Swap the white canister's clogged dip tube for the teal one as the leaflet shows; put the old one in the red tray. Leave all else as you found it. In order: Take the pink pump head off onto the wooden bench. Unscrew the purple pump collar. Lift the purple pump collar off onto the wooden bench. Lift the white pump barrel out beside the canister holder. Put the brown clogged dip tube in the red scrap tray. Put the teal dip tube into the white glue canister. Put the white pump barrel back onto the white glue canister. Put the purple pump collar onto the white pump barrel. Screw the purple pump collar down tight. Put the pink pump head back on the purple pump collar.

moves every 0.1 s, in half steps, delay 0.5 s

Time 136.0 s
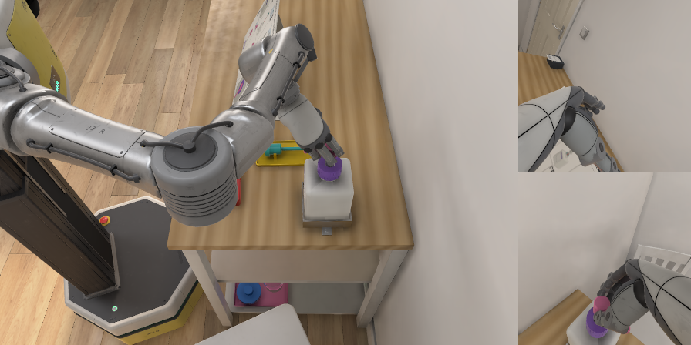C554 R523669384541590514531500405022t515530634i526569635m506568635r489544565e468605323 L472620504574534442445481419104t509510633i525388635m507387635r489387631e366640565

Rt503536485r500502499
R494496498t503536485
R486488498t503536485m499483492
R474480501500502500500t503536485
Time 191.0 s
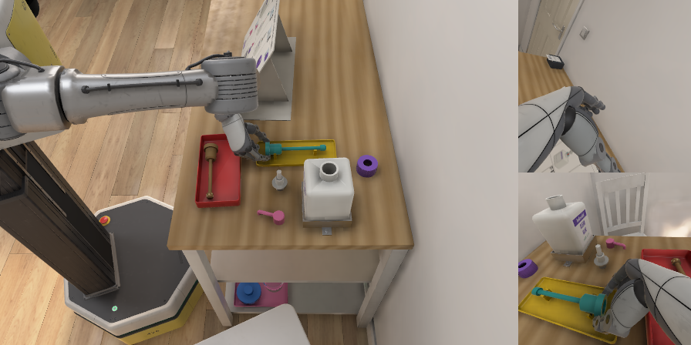C554 R486724430562576517497524403021t514523634i517574635m507547578r489543568e473626389 L472620504574534441445481419104t509510633i525388635m507387635r489387631e366640565

R498438500t502523494m500500497
R500434498t502523494m500500497r500501498
R504434494498496504500t502523494m500501497
R510434488494492510500t502523494r500501499
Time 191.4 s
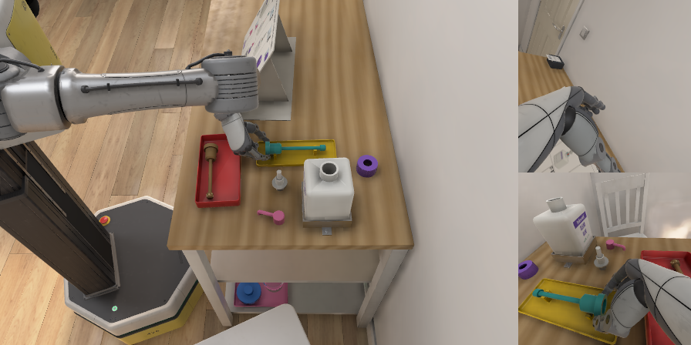C554 R485723430562577517497524403021t514523634i518574635m507547574r489543565e474625389 L472620504574534441445481419104t509510633i525388635m507387635r489387631e366640565

R516436480488486516500t502523494m500501499r499502499
R521436476484482522500t502523494m500501499
R525434473483480526500t502523495
R527434471483480526500t502523495
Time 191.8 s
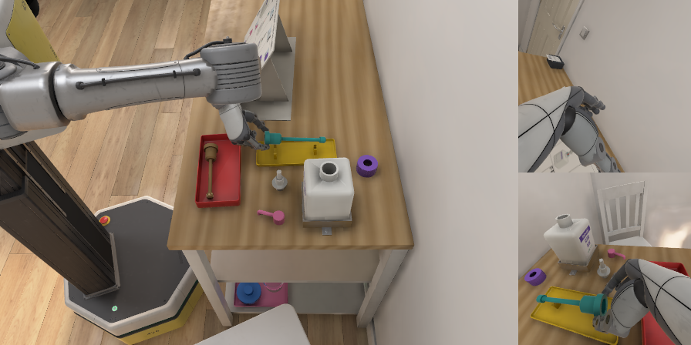C554 R485711430562577517497524403021t514523634i518574635m507547570r489545562e476616387 L472620504574534441445481419104t509510633i525388635m507387635r489387631e366640565

R527436471483480526500t503523494
R529438473483478528500t503523494
R529438473483478528500t503523494
R527438471483478526500t503523494
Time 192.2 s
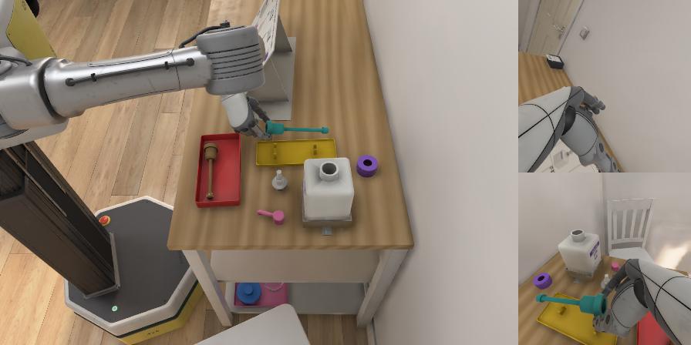C554 R488697427551584517504517402021t514523634i518574635m507548568r489547560e477604379 L472620504574534441445481419104t509510633i525388635m507387635r489387631e366640565

R527438471483478526500t503523494
R527436473483478526500t503523494
R525438473483478528500t503523494
R525438473483478528500t503523494
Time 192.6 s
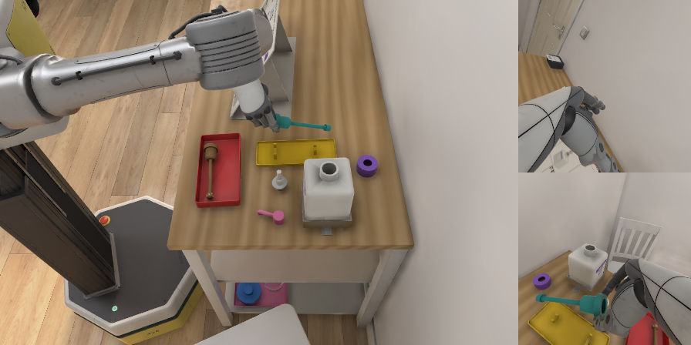C554 R493685421531594512517507402022t514523634i518574635m507549567r488547560e477592370 L472620504574534441445481419104t509510633i525388635m507387635r489387631e366640565

R527440473483478526500t503523494
R527440473481478526500t503523494e490468504
R525440475481478526500t503523494e486458516
R526440477483478526500t503523494e483448526
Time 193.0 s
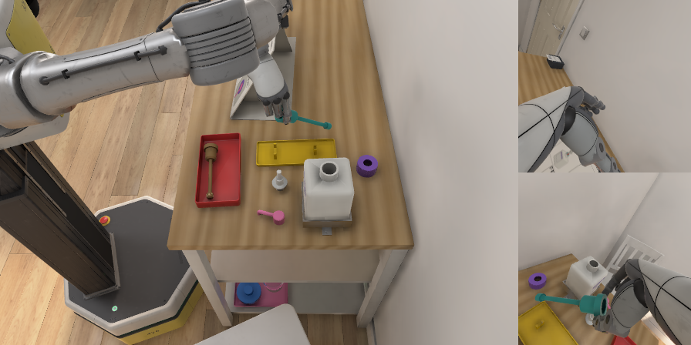C554 R499672415510599503532500405022t514523634i518574635m507549567r488547560e475583364 L472620504574534441445481419104t509510633i525388635m507387635r489387631e366640565

R525440475483478526500e483452526
R525440473483478526500e486466522
R525442473483478526500e490478522
R525448471481478526500e489478530
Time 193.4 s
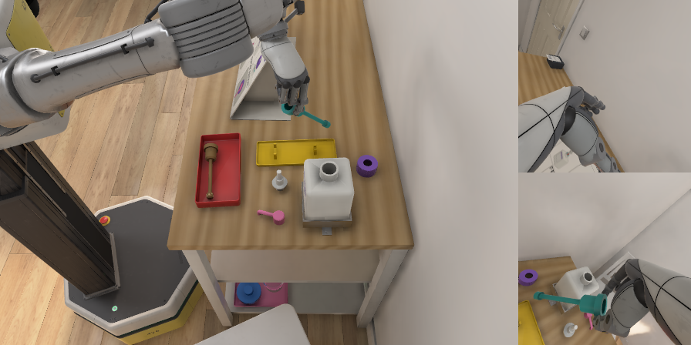C554 R504659409490599490547496412022t514523634i518574635m507549567r488547560e473577362 L472620504574534441445481419104t509510633i525388635m507387635r489387631e366640565

R527460469479478526500e493486532
R531472467479478524500
R535492463476478523500
R537510457474478521500
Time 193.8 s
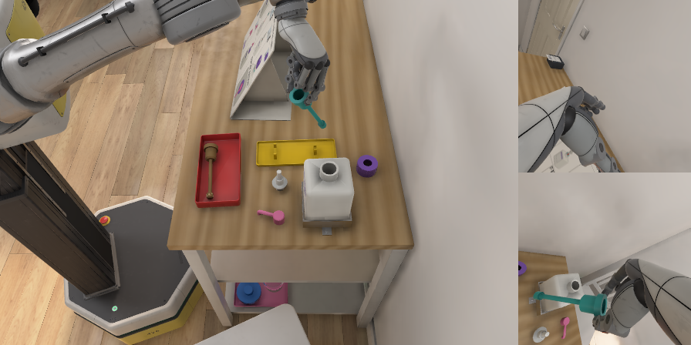C554 R509647404474593475561496421022t514523634i518574635m507549567r488547560e470567366 L472620504574534441445481419104t509510633i525388635m507387635r489387631e366640565

R539522455476480519500
R537524457476480517500
R527520465482484510500
R515514476488490506500
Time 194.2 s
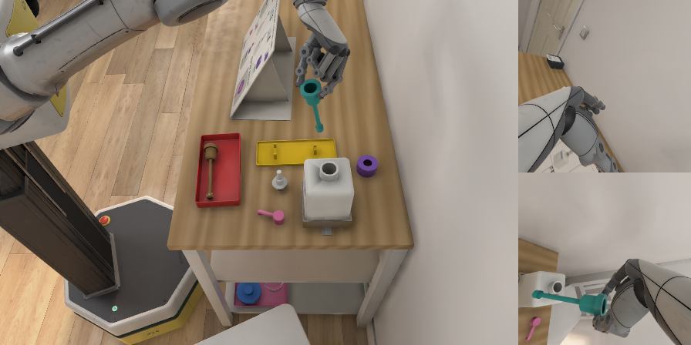C554 R515638398462582457573499432022t514523634i518574635m507549567r488547560e468563370 L472620504574534442445481419104t509510633i525388635m507387635r489387631e366639565

R506506488494494502500
hold
R498500498
hold
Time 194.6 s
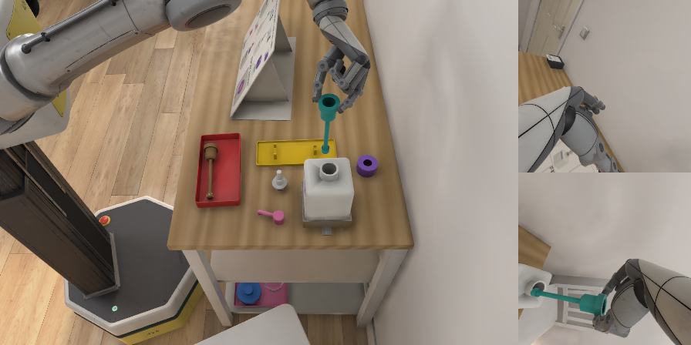C554 R523640388458566438583500444022t514523634i518574635m507549567r488547560e470569374 L472620504574534442445481419104t509510633i525388635m507387635r489387631e366640565

hold
hold
R498510496
R496524498
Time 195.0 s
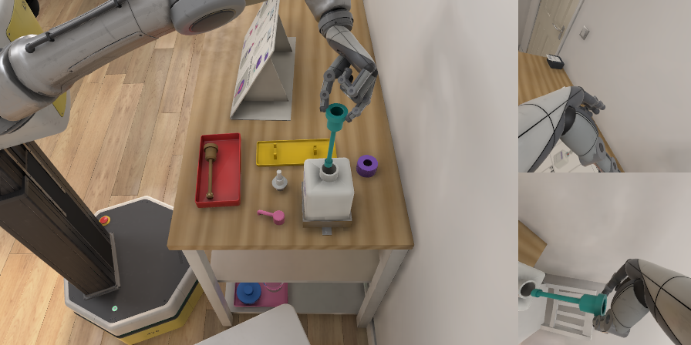C554 R525642385459561433585499448022t514523634i518574635m507549567r488547560e471570376 L472620504574534441445481419104t509510633i525388635m507387635r489387631e366640565

R496546498
R498566498500500498500
R498580498498500498500
R498586500
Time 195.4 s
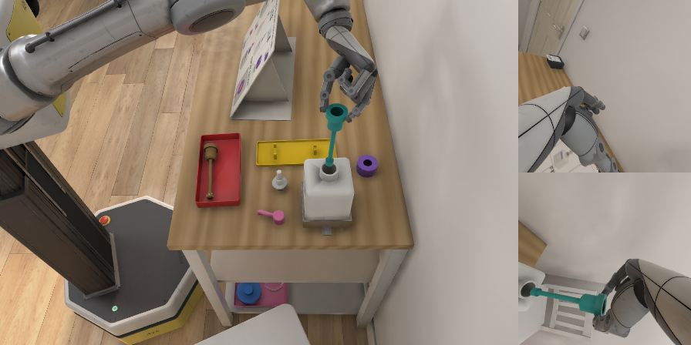C554 R525642385459562433585499448022t514523634i518574635m507549567r488547560e471571376 L472620504574534441445481419104t509510633i525388635m507387635r489387631e366640565

R496586500498500498500i501479494
R494582498
R496570498
R498560498
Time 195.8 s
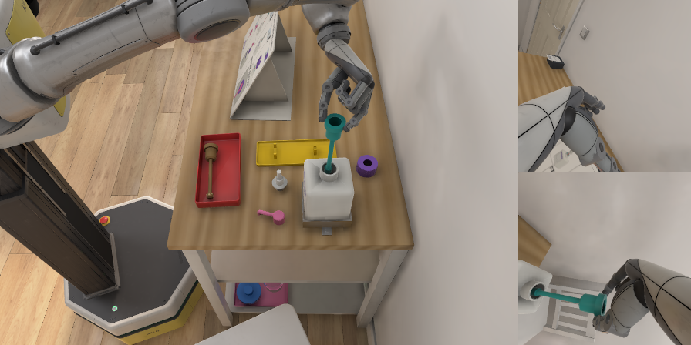C554 R525651385459562433585499448022t514523634i518574635m507549567r488547560e473576377 L472620504574534441445481419104t509510633i525388635m507387635r489387631e366640565

R498552498
R498544498
R498536498
R498532496
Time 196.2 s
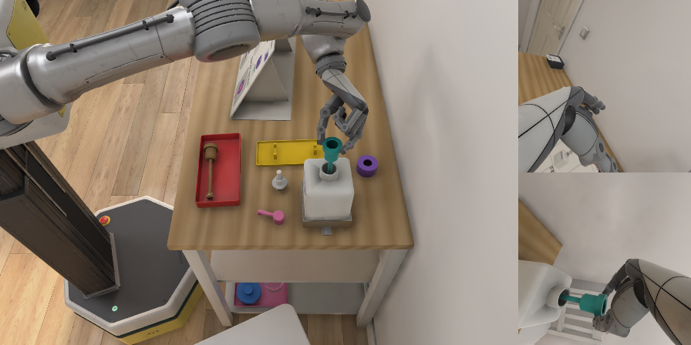C554 R525669386460561431585497448022t514524634i516574635m507549567r488547560e475588380 L472620504574534442445481419104t509510633i525388635m507387635r489387631e366640565

R498522498
R498514498500498498500
hold
hold
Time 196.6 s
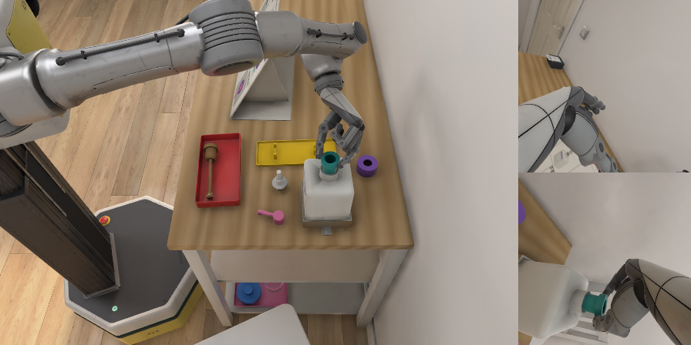C554 R525681386460561431585497448022t514524634i516575635m507549567r488547560e476597383 L472620504574534442445481419104t509510633i525388635m507387635r489387631e366639565

hold
hold
Rt502511498i502489498
R498500496t500501500i500500501
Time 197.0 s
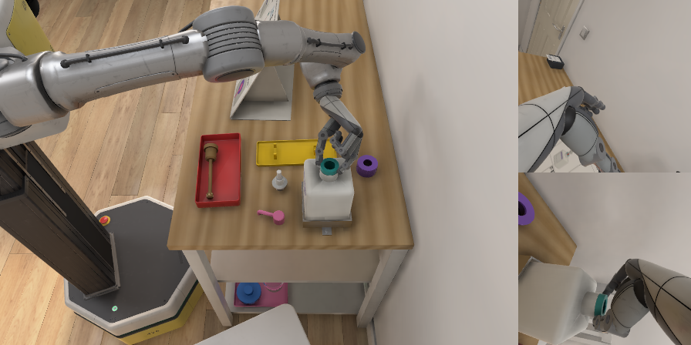C554 R525686386460561431585497448022t514524634i516575635m507549567r488547560e476601384 L472620504574534441445481419104t509510633i525388635m507387635r489387631e366640565

Rt500499500i500501500
hold
Rt500499500i500500499
R498496498i500501500
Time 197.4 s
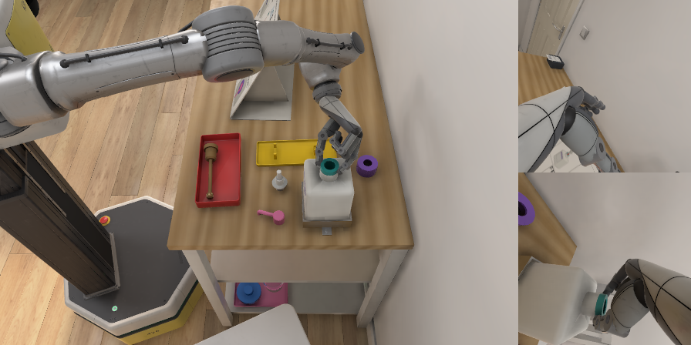C554 R525686386461561431586497448021t514524634i516575635m507549567r488547560e476601384 L472620504574534441445481419104t509510633i525388635m507387635r489387631e366640565

R502488506t499496500i500505500m500500501
R508480518502502500500t500501500i500501500m500499504r500498503
R509466528504502498500m500499505r500498504
R503458532510500496500t501504500i501497500m500500506r500499506
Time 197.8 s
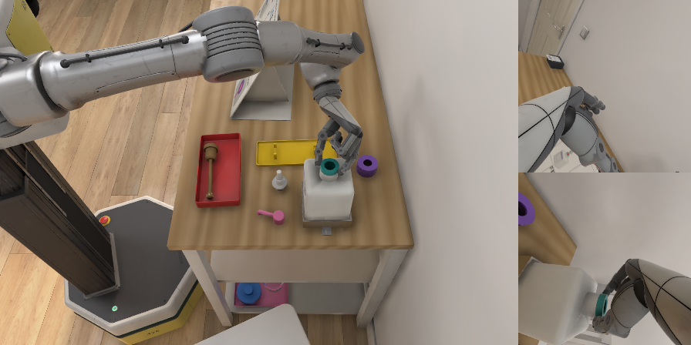C554 R525687386461561431586497448024t514522634i515577636m507549567r488547560e476601384 L472620504574534441445481419104t509510633i525388635m507387635r489387631e366640565

R484454520520502492500m500500506r501499506
R464456507528504485500m500500502r501499506
R450460497532504483500t500501500m500500502
R442468495534504483500m500500502r500499503
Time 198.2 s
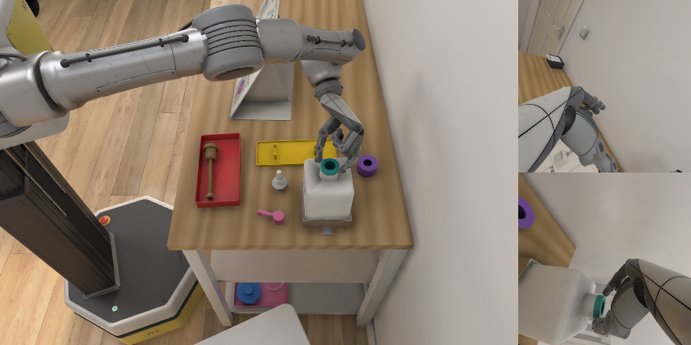C554 R526685388460561432585497448028t513520634i515580636m507548569r488546561e476600385 L472620504574534441445481419104t509510633i525388635m507387635r489387631e366640565

R438478497534506481500e489442430
R436488497534506481500m500500502
R436496497532506481500m500500502
R438504495532506479500m500500502
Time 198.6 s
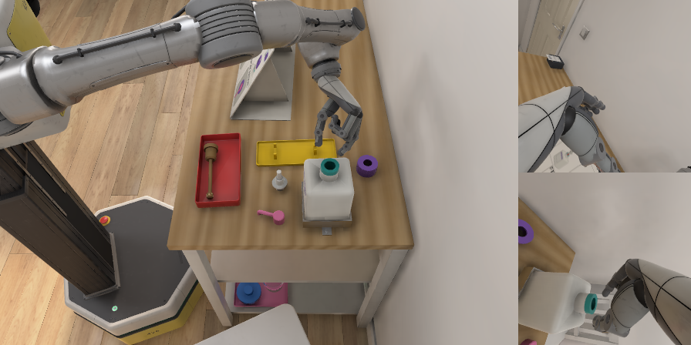C554 R524677393464572440584498446023t514523634i516578636m507548576r489544568e476590380 L472620504574534441445480419104t509510633i525388635m507387635r489387631e366640565

R444512495532506479500m500500502
R450522495532506479500
R458532495530506479500m500500501
R466542495530504479500
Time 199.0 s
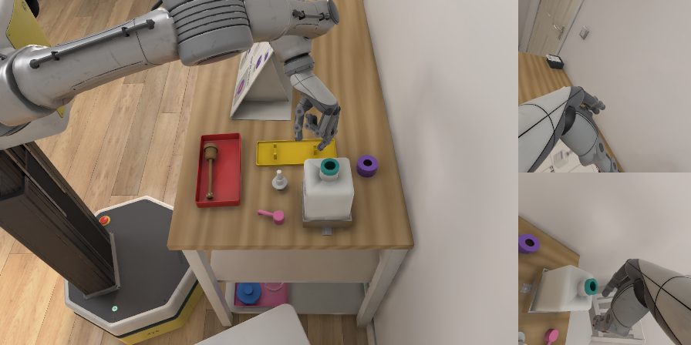C554 R512673394474588460583499444022t514524634i516578636m507547577r489543571e473576364 L472620504574534441445481419104t509510633i525388635m507387635r489387631e366640565

R472550495530504477500
R474556495530504477500
R476558495530504477500
R478560494530504477500
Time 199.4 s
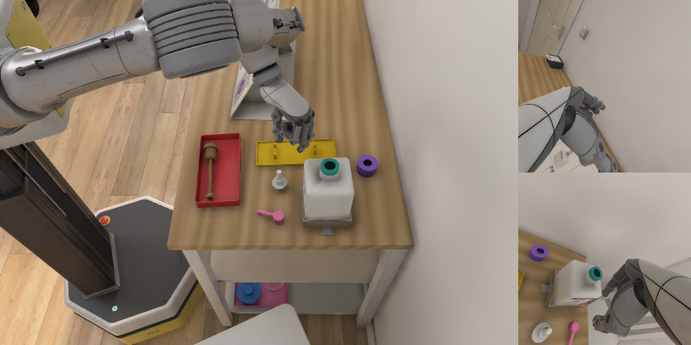C554 R501675394488598482581499441022t514524634i516578636m507547580r489543571e471572352 L472620504574534441444481419104t509510633i525388635m507387635r489387631e366640565

R478560494529506475500e514556492
R478560494529506475500
R478558494530504477500
R480554494528504479500
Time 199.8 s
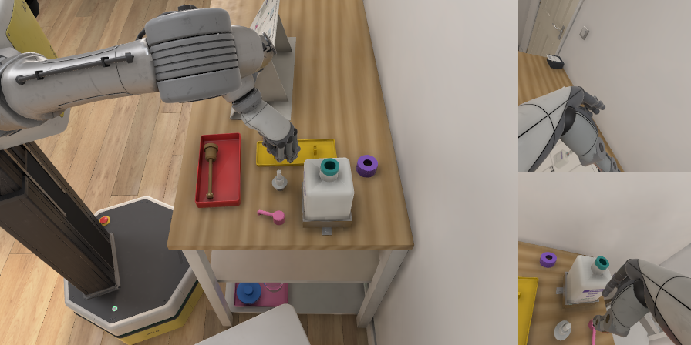C554 R496686394504600503579499438022t514524634i516578636m507547580r489543571e471578346 L472620504574534441445481419104t509510633i525388635m507387635r489387631e366640565

R484540494520504484500
R488526496514502488500
hold
hold
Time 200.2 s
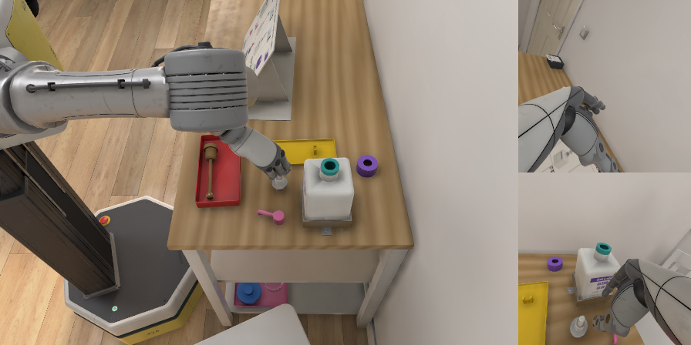C554 R492698395521595523576499435022t514524634i516578636m507547580r489543571e474589343 L472620504574534441445481419104t509510633i525388635m507387635r489387631e366639565

hold
hold
R502506502
R504516508
